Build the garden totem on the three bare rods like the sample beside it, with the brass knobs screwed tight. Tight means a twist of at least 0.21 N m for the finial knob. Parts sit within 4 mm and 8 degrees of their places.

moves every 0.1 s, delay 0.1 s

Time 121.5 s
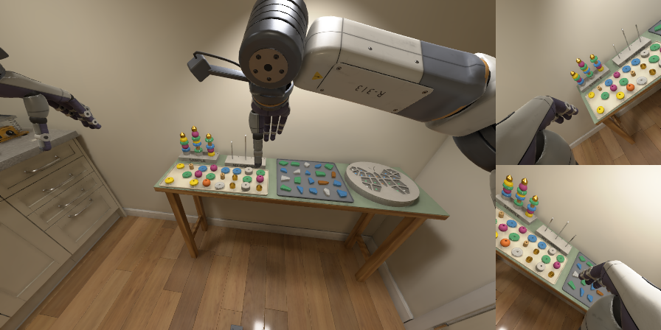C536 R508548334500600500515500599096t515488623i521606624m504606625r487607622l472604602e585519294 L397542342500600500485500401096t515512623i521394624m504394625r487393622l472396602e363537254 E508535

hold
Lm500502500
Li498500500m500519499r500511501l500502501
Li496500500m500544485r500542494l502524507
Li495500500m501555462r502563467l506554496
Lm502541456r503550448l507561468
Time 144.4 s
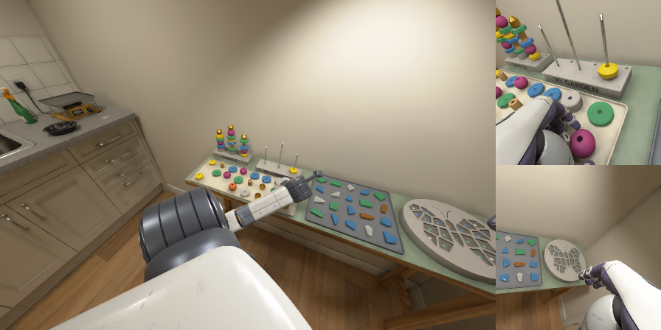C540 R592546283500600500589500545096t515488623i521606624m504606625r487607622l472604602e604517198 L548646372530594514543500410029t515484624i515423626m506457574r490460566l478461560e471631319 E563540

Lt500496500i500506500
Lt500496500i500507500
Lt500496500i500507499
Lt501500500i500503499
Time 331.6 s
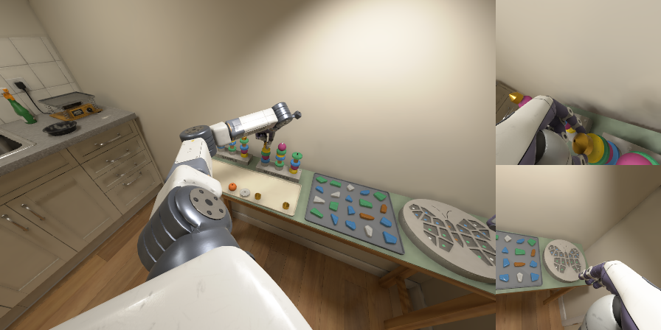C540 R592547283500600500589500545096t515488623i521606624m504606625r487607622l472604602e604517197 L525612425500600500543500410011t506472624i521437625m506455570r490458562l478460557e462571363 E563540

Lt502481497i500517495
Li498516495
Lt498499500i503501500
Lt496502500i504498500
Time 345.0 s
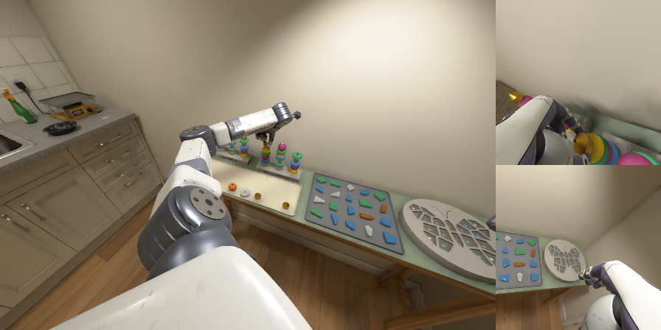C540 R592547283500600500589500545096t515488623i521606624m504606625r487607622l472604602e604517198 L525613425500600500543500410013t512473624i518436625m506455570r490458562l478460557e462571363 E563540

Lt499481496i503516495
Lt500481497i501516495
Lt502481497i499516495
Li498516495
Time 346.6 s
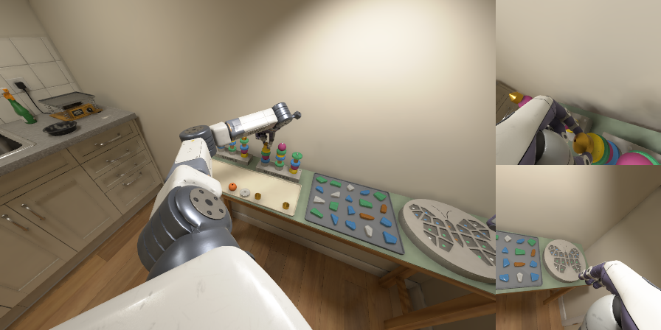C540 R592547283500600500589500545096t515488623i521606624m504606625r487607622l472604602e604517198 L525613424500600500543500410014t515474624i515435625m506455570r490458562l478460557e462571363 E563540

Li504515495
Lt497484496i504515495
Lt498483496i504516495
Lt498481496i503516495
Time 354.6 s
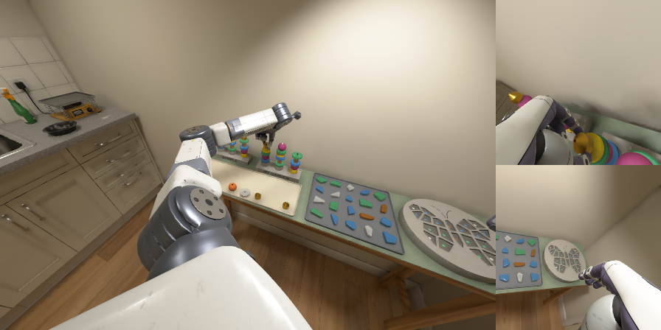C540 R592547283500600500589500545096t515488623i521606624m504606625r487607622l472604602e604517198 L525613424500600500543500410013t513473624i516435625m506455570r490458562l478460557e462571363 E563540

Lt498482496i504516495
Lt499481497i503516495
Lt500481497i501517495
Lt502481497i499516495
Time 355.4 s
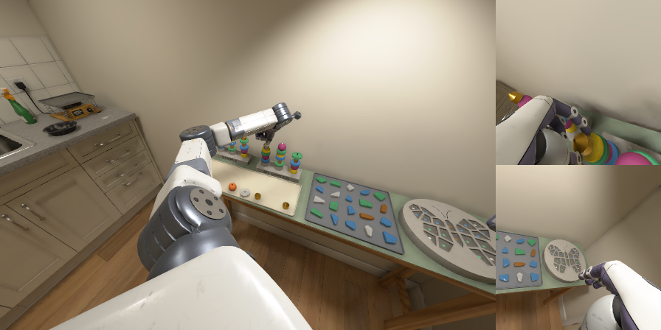C540 R592547283500600500589500545096t515488623i521606624m504606625r487607622l472604602e603517198 L525613424500600500543500410004t501467624i529441625m506455570r490458562l478460557e462571363 E563540

Lt502505500i498494500
Lt510508500i491492500
Lt515508500i485492500
Lt514504500i487497500
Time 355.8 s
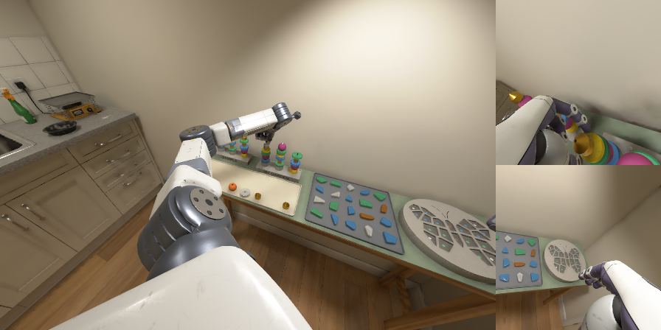C540 R592547283500600500589500545096t515488623i521606624m504606625r487607622l472604602e604517197 L525613425500600500543500410013t502472624i528434625m506455570r490458562l478460557e462571363 E563540

Lt508498499i492504499
Lt504489498i498512498
Lt502484497i501516497
Lt498484497i502515497
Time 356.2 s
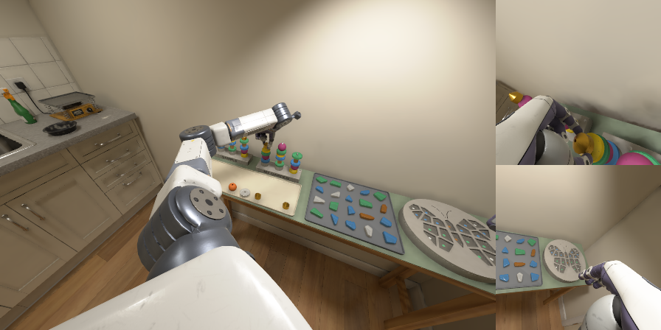C540 R592547283500600500589500545096t515488623i521606624m504606625r487607622l472604602e604517198 L525613425500600500543500410015t514475624i515434625m506455570r490458562l478460557e462571363 E563540

Li503515496
Lt498484496i504515495
Lt498483496
Lt498483496i504516495
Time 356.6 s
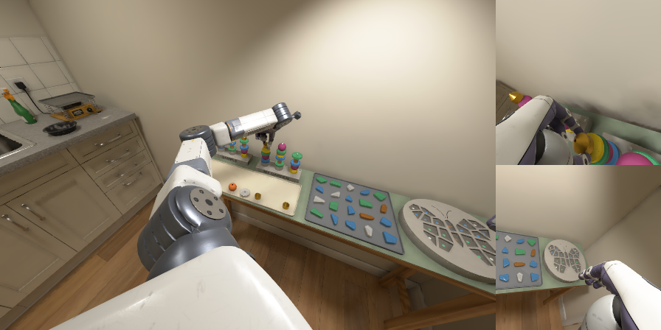C540 R592547283500600500589500545096t515488623i521606624m504606625r487607622l472604602e604517198 L525613425500600500543500410013t512473624i517435625m506455570r490458562l478460557e462571363 E563540

Lt499482496i504516495
Lt500481497
Lt501481497i501517495
Lt503482498
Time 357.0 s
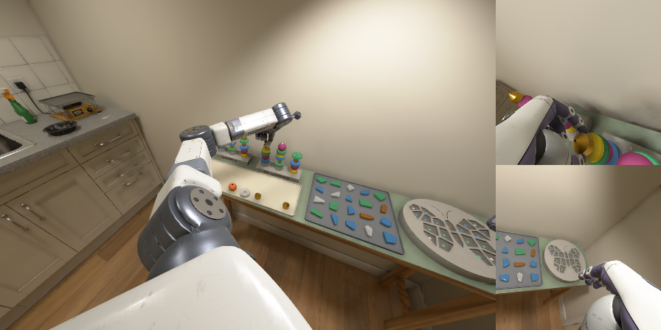C540 R592547283500600500589500545096t515488623i521606624m504606625r487607622l472604602e604517198 L525613424500600500543500410009t504470624i524437625m506455570r490458562l478460557e462571363 E563540

Lt497498500i504503500
Lt496501500i504499500
Lt496502500i504498500
Lt500504500i500496500
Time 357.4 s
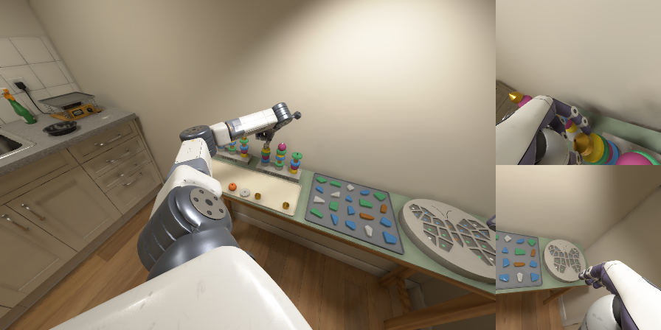C540 R592547283500600500589500545096t515488623i521606624m504606625r487607622l472604602e604517198 L525613425500600500543500410005t499468624i530440625m506455570r490458562l478460557e462571363 E563540

Lt507507500i494493500
Lt514508500i487492500
Lt515507500i485494500
Lt511501500i490500500
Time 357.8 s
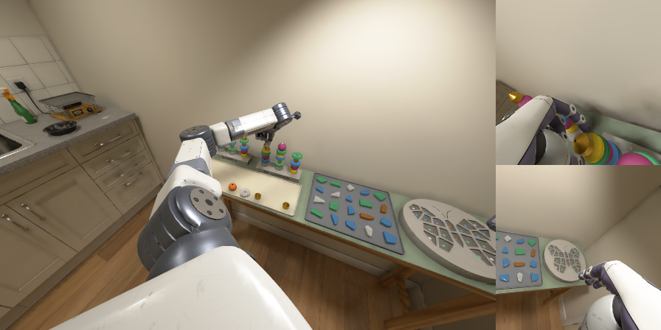C540 R592547283500600500589500545096t515488623i521606624m504606625r487607622l472604602e604517198 L525613425500600500543500410015t505474624i525433625m506455570r490458562l478460557e462571363 E563540

Lt505492499i496509499
Lt503485497i501516497
Lt502483496i502516496
Lt498485496i503515496
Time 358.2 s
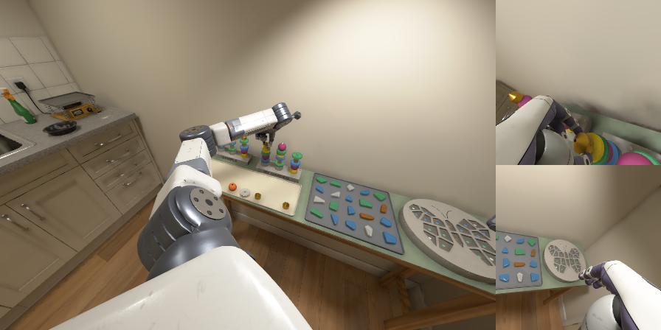C540 R592547283500600500589500545096t515488623i521606624m504606625r487607622l472604602e604517198 L525613424500600500543500410014t515474624i515435625m506455570r490458562l478460557e462571363 E563540

Lt497484496
Li504515495
Lt497483496
Lt498482496i504516495
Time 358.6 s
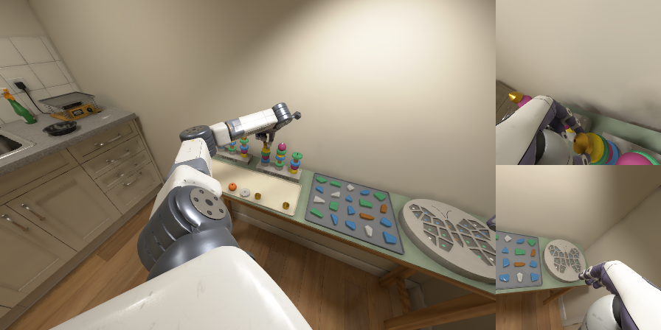C540 R592547283500600500589500545096t515488623i521606624m504606625r487607622l472604602e604517197 L525613424500600500543500410013t511473624i519436625m506455570r490458562l478460557e462571363 E563540

Lt499481497i503516495
Lt500480497i502517495
Li499517495
Lt503482497
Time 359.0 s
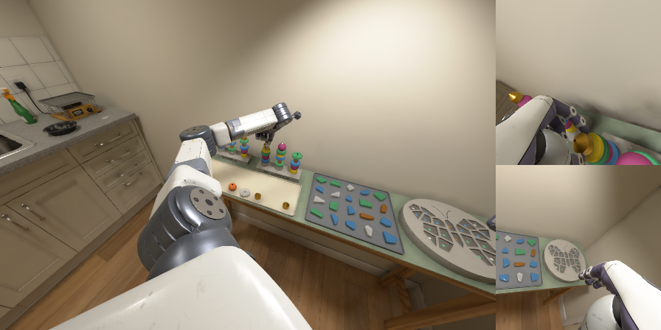C540 R592547283500600500589500545096t515488623i521606624m504606625r487607622l472604602e604517198 L525613424500600500543500410007t503469624i527439625m506455570r490458562l478460557e462571363 E563540

Lt496499500i503500500
Lt495502500i505498500
Lt498503500i503496500
Lt504506500i497494500
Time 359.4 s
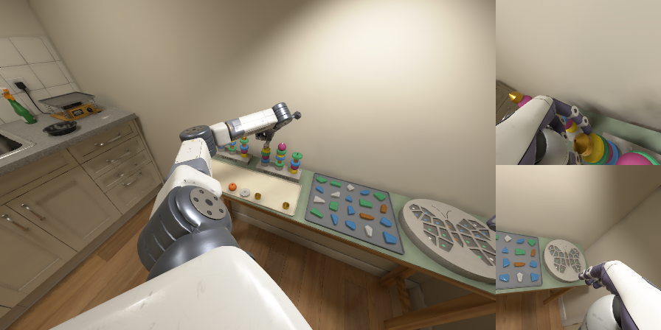C540 R592547283500600500589500545096t515488623i521606624m504606625r487607622l472604602e604517198 L525613425500600500543500410006t498469624i532439625m506455570r490458562l478460557e462571363 E563540

Lt511508500i489492500
Lt515508500i485493500
Lt513503500i488498500
Lt508496499i494505499
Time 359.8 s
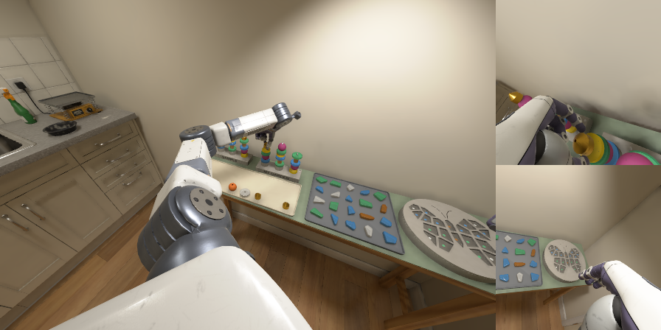C540 R592547283500600500589500545096t515488623i521606624m504606625r487607622l472604602e604517198 L525613425500600500543500410019t511477624i519430625m506455570r490458562l478460557e462571363 E563540

Lt503487498i499513498
Lt501483496i501517496
Lt498484496i502515496
Lt498485496i503515496
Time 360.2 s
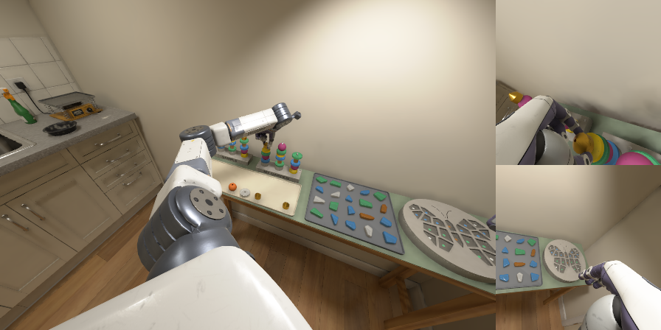C540 R592547283500600500589500545096t515488623i521606624m504606625r487607622l472604602e604517198 L525613424500600500543500410013t515473624i515435625m506455570r490458562l478460557e462571363 E563540

Lt497484496
Lt497483496i504515495
Lt497482496i504516495
Lt498481496i504516495
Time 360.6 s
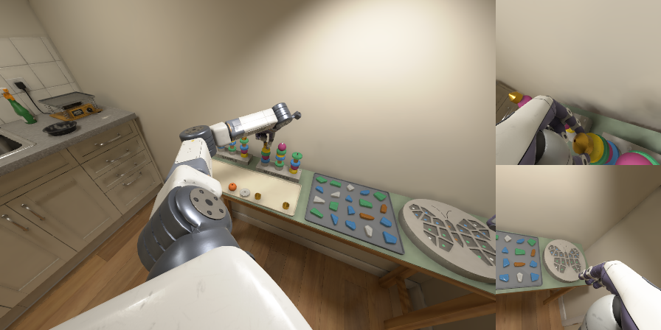C540 R592547283500600500589500545096t515488623i521606624m504606625r487607622l472604602e604517197 L525613425500600500543500410012t510473624i519436625m506455570r490458562l478460557e462571363 E563540

Lt499481497i502517495
Lt501481497i500517495
Lt503481497
Lt496498500i503502500
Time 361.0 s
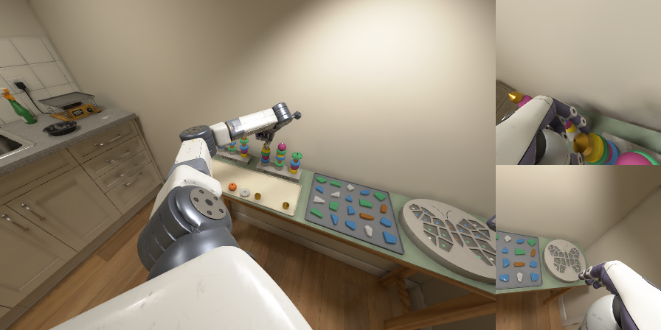C540 R592547283500600500589500545096t515488623i521606624m504606625r487607622l472604602e603517198 L525613424500600500543500410006t502468624i527440625m506455570r490458562l478460557e462571363 E563540

Lt495501500i504499500
Lt496502500i504498500
Lt501504500i499495500
Lt508507500i492492500
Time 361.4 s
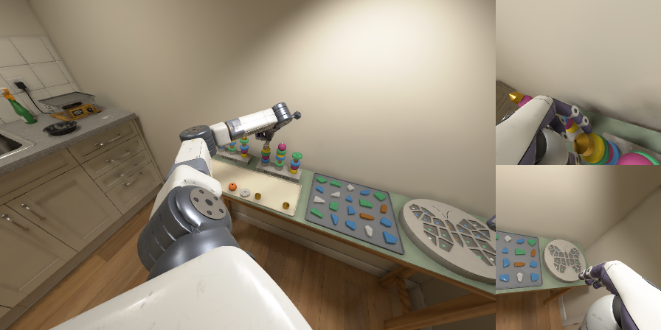C540 R592547283500600500589500545096t515488623i521606624m504606625r487607622l472604602e604517197 L525613425500600500543500410007t497469624i532439625m506455570r490458562l478460557e462571363 E563540

Lt515508500i487492500
Lt515506500i486495500
Lt510499499i492502499
Lt505490498i497510498
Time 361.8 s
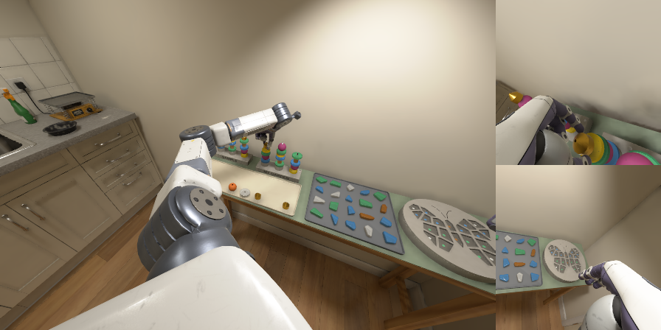C540 R592547283500600500589500545096t515488623i521606624m504606625r487607622l472604602e604517198 L525613425500600500543500410019t513477624i517430626m506455570r490458562l478460557e462571363 E563540

Lt502484497i501516497
Lt498484496i502516496
hold
Lt497485496i503515495
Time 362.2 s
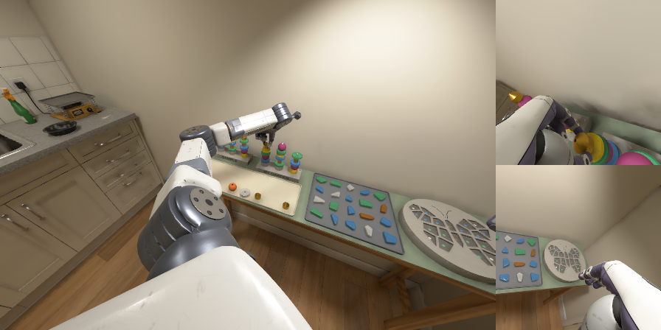C540 R592547283500600500589500545096t515488623i521606624m504606625r487607622l472604602e604517198 L525613425500600500543500410013t514473624i516435625m506455570r490458562l478460557e462571363 E563540

Lt498484496i504515495
Lt497483496i504516495
Lt498482497i504516496
L500500500t499481497
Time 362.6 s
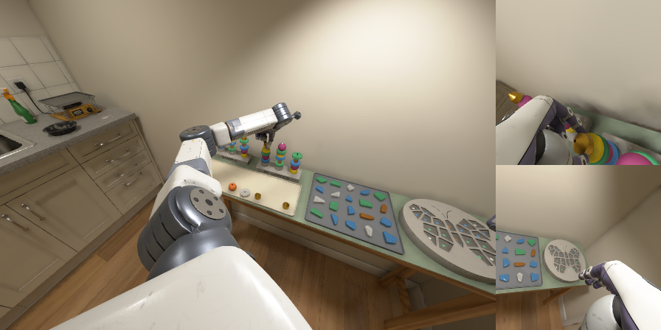C540 R592547283500600500589500545096t515488623i521606624m504606625r487607622l472604602e604517197 L525613424500600500543500410012t508472624i521436625m506455570r490458562l478460557e462571363 E563540

Lt501481497i501517495
Lt502481497i499517495
Lt497497500i504503500
Lt496500500i504500500
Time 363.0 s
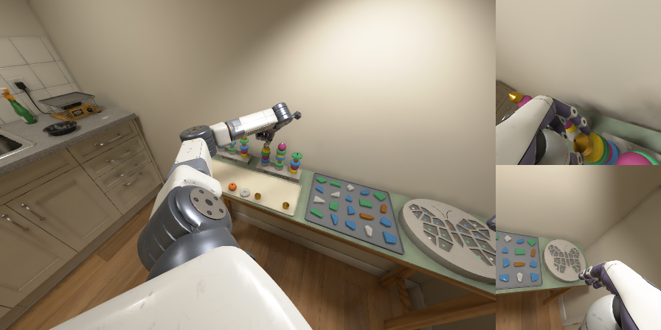C540 R592547283500600500589500545096t515488623i521606624m504606625r487607622l472604602e604517198 L525613425500600500543500410005t501468624i528440626m506455570r490458562l478460557e462571363 E563540

Lt495502500i504498500
Lt498503500i501496500
Lt505506500i495493500
Lt513508500i488492500
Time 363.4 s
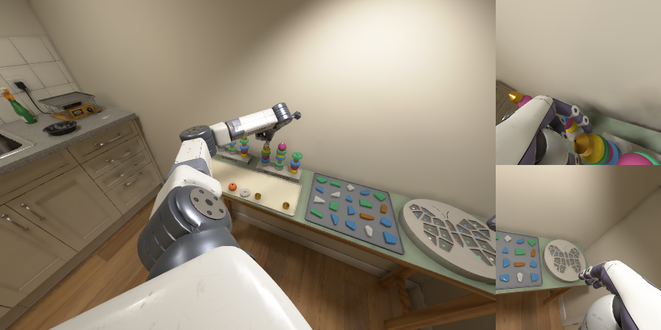C540 R592547283500600500589500545096t515488623i521606624m504606625r487607622l472604602e604517197 L525613425500600500543500410009t497470624i532437626m506455570r490458562l478460557e462571363 E563540

Lt516507500i485494500
Lt512502499i489499499
Lt506494499i495507499
Lt503486497i500514497
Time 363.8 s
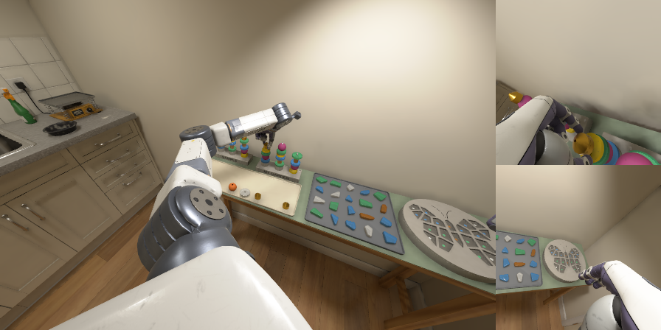C540 R592547283500600500589500545096t515488623i521606624m504606625r487607622l472604602e604517198 L525613425500600500543500410018t514476624i516431625m506455570r490458562l478460557e462571363 E563540

Lt502483497i502516497
Lt498484497i502515496
Li503515496
Lt497484496i503515495
Lt497483496i504516495
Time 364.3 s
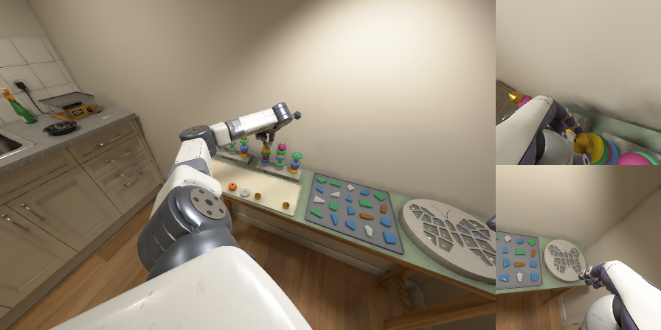C540 R592547283500600500589500545096t515488623i521606624m504606625r487607622l472604602e604517198 L525613425500600500543500410013t513473624i517435626m506455570r490458562l478460557e462571363 E563540

Lt497482496i504516495
Lt498481496i504517495
Lt500481497i502517495
Lt501481497i499517495
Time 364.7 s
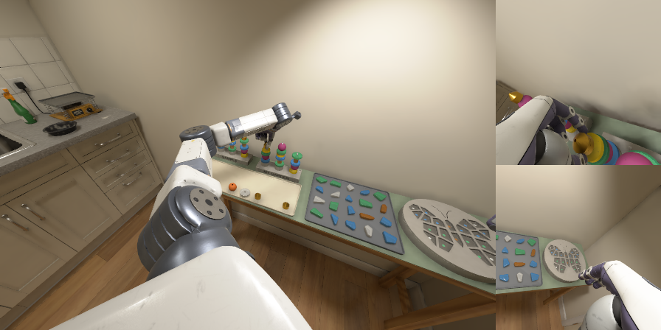C540 R592547283500600500589500545096t515488623i521606624m504606625r487607622l472604602e604517198 L525613425500600500543500410009t506471624i525437626m506455570r490458562l478460557e462571363 E563540

Li497516495
Lt495497500i503501500
Lt494500500i505499500
Lt495501500i503497500
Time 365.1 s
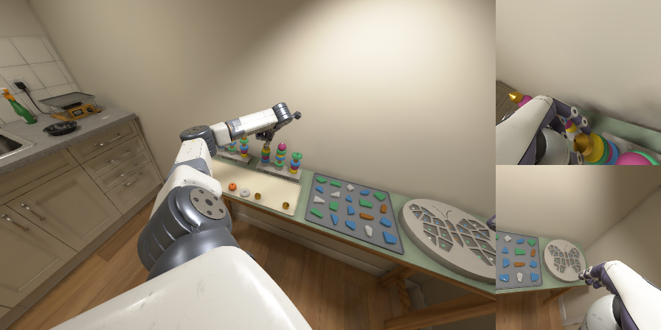C540 R592547283500600500589500545096t515488623i521606624m504606625r487607622l472604602e603517198 L525613425500600500543500410006t500469625i530440626m506455570r490458562l478460557e462571363 E563540

Lt502505500i498494500
Lt510508500i491492500
Lt515508499i486493500
Lt514505499i487497500
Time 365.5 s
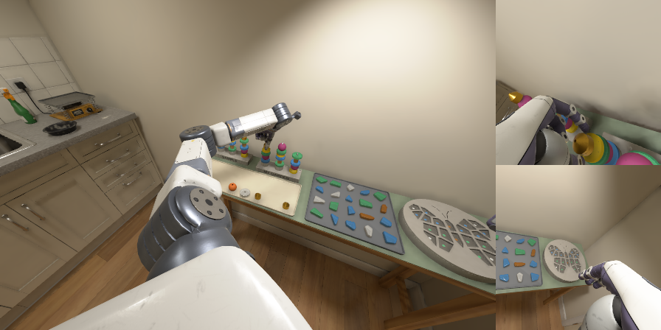C540 R592547283500600500589500545096t515488623i521606624m504606625r487607622l472604602e604517198 L525613425500600500543500410015t504474625i526432626m506455570r490458562l478460557e462571363 E563540

Lt508498499i492504499
Lt504489498i498512498
Lt502483496i501516496
Lt498484496i502515496
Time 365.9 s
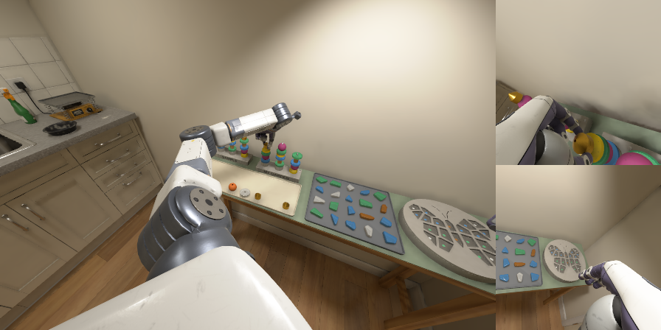C540 R592547283500600500589500545096t515488623i521606624m504606625r487607622l472604602e604517198 L525613424500600500543500410014t515474624i515435625m506455570r490458562l478460557e462571363 E563540

Li503515496
Lt498484497i504515496
Lt497483496i504515495
Li504516495
Lt497481496i504516495
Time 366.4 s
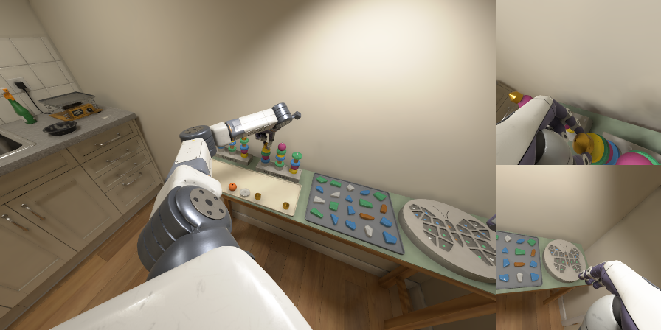C540 R592547283500600500589500545096t515488623i521606624m504606625r487607622l472604602e604517198 L525613425500600500543500410013t513473624i518435625m506455570r490458562l478460557e462571363 E563540

Lt497481496i503517495
Lt498480497i501517495
Li499517495
Lt502485498i498513496
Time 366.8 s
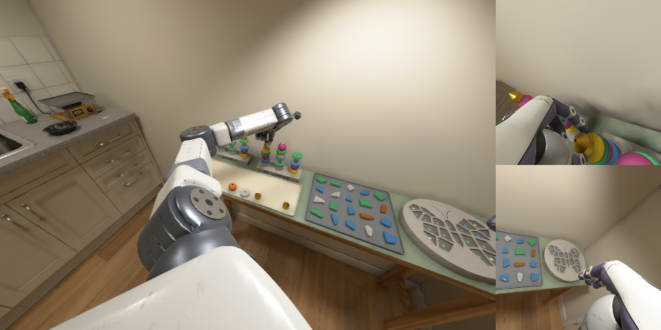C540 R592547283500600500589500545096t515488623i521606624m504606625r487607622l472604602e604517198 L525613425500600500544500410010t507471625i526438626m506455570r490458562l478460557e463571363 E563540

Lt498491498i500506498
Lt493498499i504499500
Lt491500499i504497500
Lt497503499i499494500
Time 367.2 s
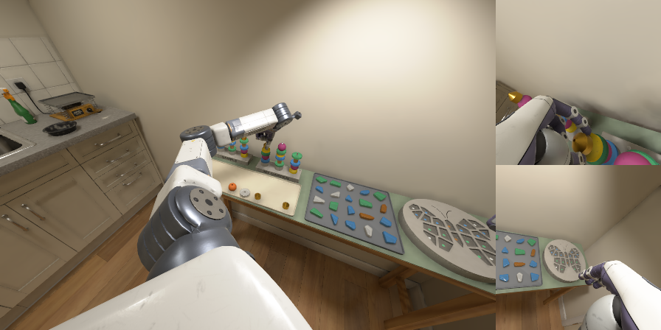C540 R592547283500600500589500545096t515488623i521606624m504606625r487607622l472604602e604517198 L526613424500600500543500410007t503470625i530441625m506455570r490458562l478460557e463571363 E563540

Lt507507499i492492500
Lt514508500i486492500
Lt515506500i486495500
Lt499499500i501500500m500500501
